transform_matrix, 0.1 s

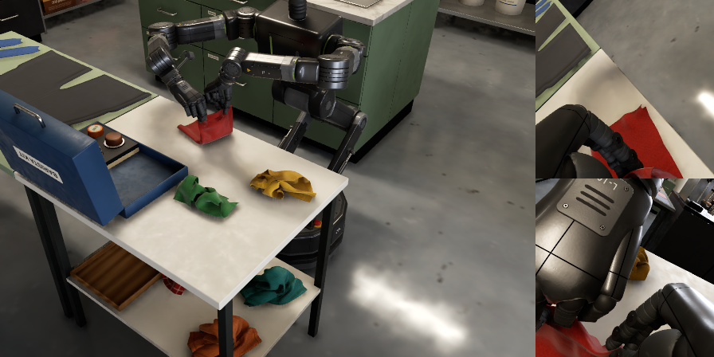R 522 -57 108, -14 19 -97, 16 97 17, 0, tips 16 41 125, 25 51 126, 6 50 124, -10 43 56, -22 42 51. L 429 -40 107, 1 11 -99, 13 98 11, 0, tips 14 -35 125, 24 -49 125, 7 -50 126, -10 -43 56, -22 -42 51. Base. Camera 1643 999 1044, -65 -45 -61, -59 81 3
right matrix: -0.976 0.163 -0.144 0.522 0.134 0.972 0.191 -0.057 0.171 0.167 -0.971 0.108; gripper: 0.000; thumb: 0.016 0.041 0.125; index: 0.025 0.051 0.126; middle: 0.006 0.050 0.124; ring: -0.010 0.043 0.056; little: -0.022 0.042 0.051
left matrix: -0.991 0.133 0.011 0.429 0.133 0.984 0.115 -0.040 0.004 0.115 -0.993 0.107; gripper: 0.000; thumb: 0.014 -0.035 0.125; index: 0.024 -0.049 0.125; middle: 0.007 -0.050 0.126; ring: -0.010 -0.043 0.056; little: -0.022 -0.042 0.051
base: 0.000 0.000 0.000

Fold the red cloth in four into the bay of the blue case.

right matrix: -0.977 0.163 -0.138 0.521 0.128 0.964 0.231 -0.070 0.171 0.208 -0.963 0.096; thumb: 0.017 0.066 0.115; index: 0.021 0.039 0.121; middle: 0.006 0.041 0.120; ring: -0.011 0.043 0.056; little: -0.022 0.042 0.050
left matrix: -0.992 0.124 0.014 0.427 0.125 0.981 0.149 -0.053 0.005 0.150 -0.989 0.095; thumb: 0.017 -0.060 0.115; index: 0.021 -0.040 0.121; middle: 0.005 -0.038 0.119
